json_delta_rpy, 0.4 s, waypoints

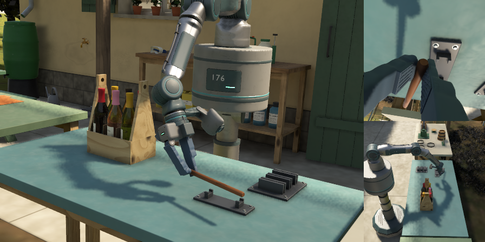R 782 57 84, 26 43 -87, -85 53 1, 12. Base. Camera 1917 372 514, -93 -29 -23, -30 95 4

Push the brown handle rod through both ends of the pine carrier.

{"arm": {"position": {"x": 69.2, "y": -31.8, "z": 51.6}, "rotation": {"roll": -0.1, "pitch": -0.5, "yaw": -26.0}, "grip": 0.00}, "base": {"forward": 0.0, "left": 0.2, "turn_left": 0.0}}
